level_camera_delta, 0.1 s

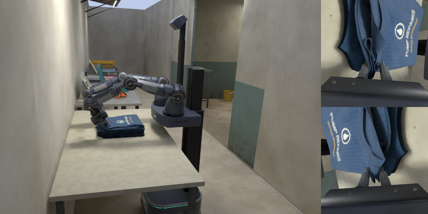R -438 615 1958, 57 82 -1, -80 56 -22, 24. L -365 616 1743, 46 80 39, 80 -56 22, 26. Base. Camera 706, 1 26 97, 100 -4 0

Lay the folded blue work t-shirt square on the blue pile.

R497499499500500500524 L497499499500500500523
